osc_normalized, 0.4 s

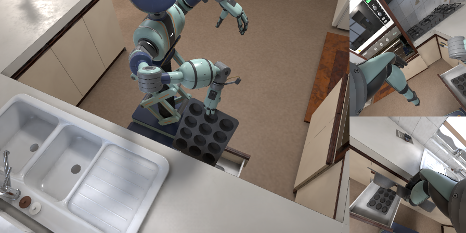R 501 -315 1042, 0 10 -99, -5 -99 -10, 2, tips 14 39 122, 23 55 124, 6 56 125, -10 43 55. L 453 -42 1307, 0 0 -100, -100 0 0, 96, tips 15 12 123, 21 -106 124, 4 -106 125, -13 -107 122. Camera 675 -934 2034, -28 44 -85, 89 45 -7

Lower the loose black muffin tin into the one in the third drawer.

[-0.003, -0.026, -0.163, 0.000, 0.000, 0.000, 1.00, -0.005, -0.005, 0.006, 0.000, 0.000, 0.000, -0.002, -0.004, -0.007, 0.000, 0.000, 0.000, 0.000, 0.000, 0.000, 0.000, 0.000, 0.000, -1.00, 0.000, 0.000, 0.000, 0.000, 0.000, 0.000, 0.000, 0.000, 0.000, 0.000, 0.000, 0.000]
